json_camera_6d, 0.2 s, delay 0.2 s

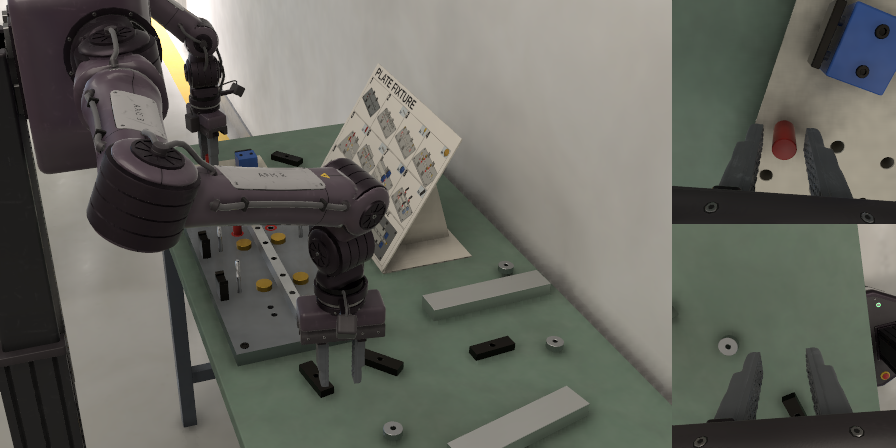R 6 204 1226, 0 86 50, -99 8 -14, 34. L -289 -152 2057, 0 86 50, 56 42 -72, 32. Base. Camera 963, 0 -86 -50
{"right": {"position": [0.006, 0.204, 1.226], "rotation": [0.164, 0.496, -0.853, -0.986, 0.080, -0.143], "gripper": 0.034}, "left": {"position": [-0.289, -0.152, 2.057], "rotation": [0.830, -0.282, 0.481, 0.558, 0.418, -0.717], "gripper": 0.032}, "base": [0.000, 0.000, 0.000]}

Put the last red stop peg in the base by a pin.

{"right": {"position": [0.006, 0.204, 1.227], "rotation": [0.164, 0.497, -0.852, -0.986, 0.080, -0.143], "gripper": 0.034}, "left": {"position": [-0.289, -0.152, 2.056], "rotation": [0.830, -0.283, 0.480, 0.558, 0.419, -0.717], "gripper": 0.000}, "base": [0.000, 0.000, 0.000]}
